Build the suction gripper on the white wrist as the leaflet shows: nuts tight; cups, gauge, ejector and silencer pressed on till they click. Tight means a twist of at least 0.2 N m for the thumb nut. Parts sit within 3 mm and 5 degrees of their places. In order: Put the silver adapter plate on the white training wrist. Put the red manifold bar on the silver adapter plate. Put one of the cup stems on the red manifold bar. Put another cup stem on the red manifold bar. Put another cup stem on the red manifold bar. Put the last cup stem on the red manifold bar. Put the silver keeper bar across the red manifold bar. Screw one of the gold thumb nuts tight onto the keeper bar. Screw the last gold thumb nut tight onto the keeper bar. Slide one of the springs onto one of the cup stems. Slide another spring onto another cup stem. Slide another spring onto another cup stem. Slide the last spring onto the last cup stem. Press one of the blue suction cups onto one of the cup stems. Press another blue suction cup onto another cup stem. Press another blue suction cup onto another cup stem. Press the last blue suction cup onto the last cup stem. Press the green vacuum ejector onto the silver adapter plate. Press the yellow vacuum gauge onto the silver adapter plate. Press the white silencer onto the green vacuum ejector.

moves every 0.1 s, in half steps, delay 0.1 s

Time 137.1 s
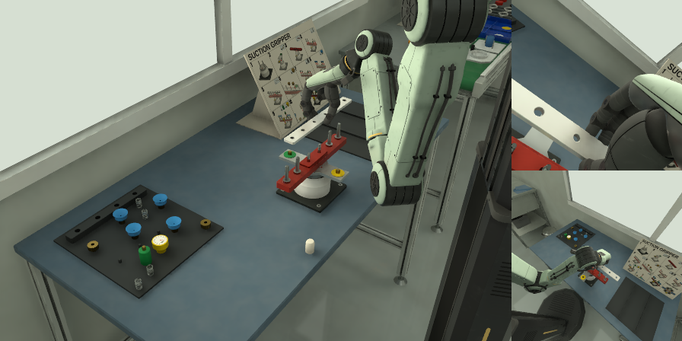C535 R541679559500600501420500560026t519533648i531579650m508579650r487552567e577676476

R487530450
R494530476
R498524491
hold
hold
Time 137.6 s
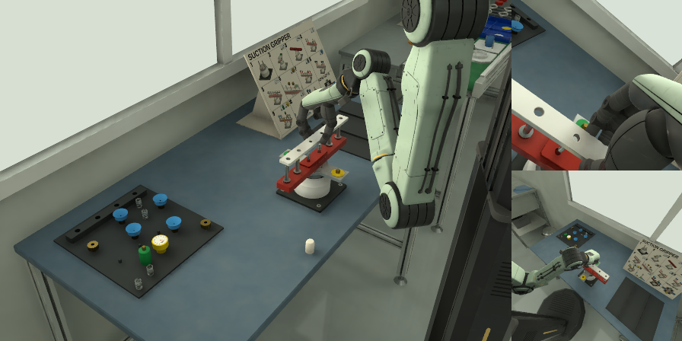C535 R538686549500600500420500560026t519533648i531579650m508579650r487552567e578676464

hold
R499504501501498499500
R497510503503498497500
R497510500
R497510500
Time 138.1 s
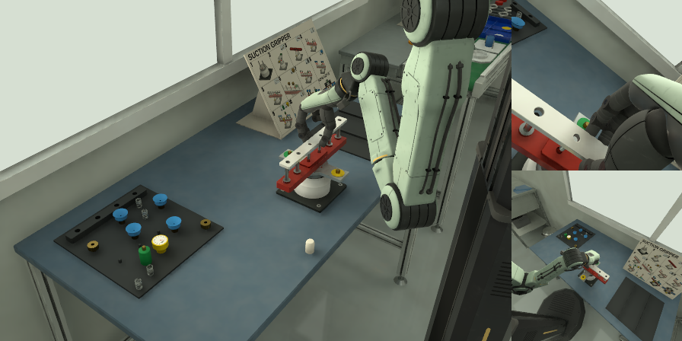C535 R538688550501600501420500559026t519533648i531579650m508579650r487552567e579676463

R500510500
R500510500
R500506500
hold
hold
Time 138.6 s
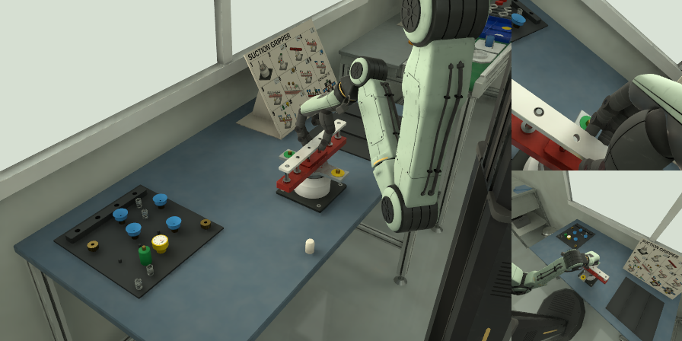C535 R538690550501600501420500559026t519533648i531579650m508579650r487552567e579676462

R500514500t502520494i499490498m499490496
R500530500
R499536499
R500532497
R501522499t501518495
